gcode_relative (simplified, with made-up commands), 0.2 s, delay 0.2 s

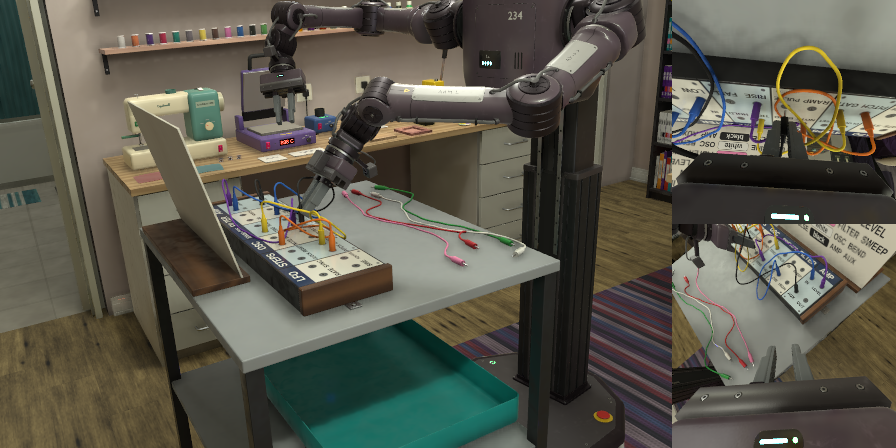R 450 -429 206, 32 45 -83, 70 -70 -11, 22. L 640 -87 89, 66 -11 -75, 17 99 0, 10. Base. Camera 1323 942 491, -56 -76 -33, -79 61 -6

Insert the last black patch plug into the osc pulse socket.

T2 G91 G1 X0.0 Y0.6 Z-5.0 A-0.5 B-0.1 C0.0 S0.3
